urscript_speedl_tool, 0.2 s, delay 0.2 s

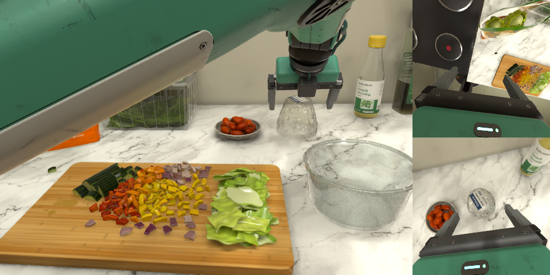R 192 244 687, 9 83 56, 99 -2 -14, 110. L -417 27 576, 0 100 0, 100 0 -3, 110. Camera 326, -2 42 91, 100 5 0

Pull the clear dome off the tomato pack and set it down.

speedl(in_tool([0.011, -0.001, -0.061, 0.00, 0.00, 0.00]), a=5) # right
rq_move(0) # right
speedl(in_tool([0.000, 0.000, 0.000, 0.00, 0.00, 0.00]), a=5) # left
rq_move(0) # left
